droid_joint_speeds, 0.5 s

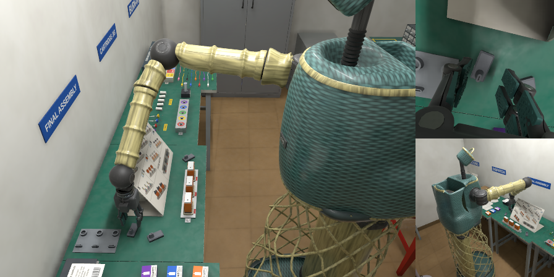R joints 96 21 48 93 -84 -50 168, 738 -59 75, -2 0 -100, -98 20 2, 50. Torso joints 815. Base. Camera 536 809 1104, -9 -79 -60, -99 11 0

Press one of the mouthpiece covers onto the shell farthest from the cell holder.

[-0.04, -0.03, -0.02, -0.05, 0.00, 0.04, 0.04, 0.56, -0.001, 0.000, 0.000, 0.000]
